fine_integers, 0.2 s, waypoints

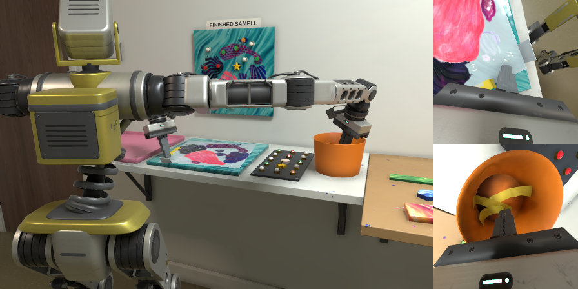R 300 -707 74, 26 16 -95, 82 49 31, 1. L 380 -103 31, -23 -25 -94, -66 75 -5, 0. Base. Camera -869 -394 416, 96 8 -27, 8 -100 -2
29952,-70750,7438,14635,25744,4043,140,37971,-10339,3149,9799,-26494,2336,0,0,0,0

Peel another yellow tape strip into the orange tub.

32832,-69117,2238,14649,25744,4032,39,37921,-10348,2631,9808,-26470,2267,0,1,1,1
